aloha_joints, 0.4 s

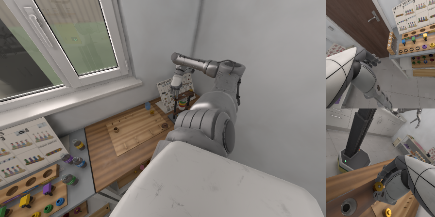R joints -35 82 31 82 122 -100 -109, 257 -710 281, 0 0 -100, 1 100 0, 22, tips 15 29 134, 26 67 136, 7 68 135, -11 43 71. L joints -3 55 28 134 60 -96 22, 451 510 372, 0 0 -100, -100 0 0, 104, tips 9 10 133, 25 -112 135, 6 -113 135, -11 -113 131. Torso joints 814. Base. Head -66 44. Camera 86 -76 777, 29 -66 -70, -91 -40 0
[-0.057, 0.969, 0.492, 2.342, 1.053, -1.673, 0.380, 1.00, 0.009, 0.010, 0.133, 0.025, -0.112, 0.135, 0.006, -0.113, 0.135, -0.011, -0.113, 0.131, -0.606, 1.439, 0.533, 1.429, 2.122, -1.745, -1.905, 0.21, 0.015, 0.029, 0.134, 0.026, 0.067, 0.136, 0.007, 0.068, 0.135, -0.011, 0.043, 0.071, 0.814, 0.000, 0.000, 0.000, -1.155, 0.769]

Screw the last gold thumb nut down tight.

[-0.053, 0.973, 0.493, 2.341, 1.058, -1.676, 0.383, 1.00, 0.009, 0.010, 0.133, 0.025, -0.112, 0.135, 0.006, -0.113, 0.135, -0.011, -0.113, 0.131, -0.849, 1.283, 0.799, 1.611, 2.081, -1.367, -1.291, 0.05, 0.016, 0.042, 0.131, 0.024, 0.064, 0.134, 0.006, 0.061, 0.133, -0.011, 0.044, 0.066, 0.812, 0.000, 0.000, 0.000, -1.154, 0.769]
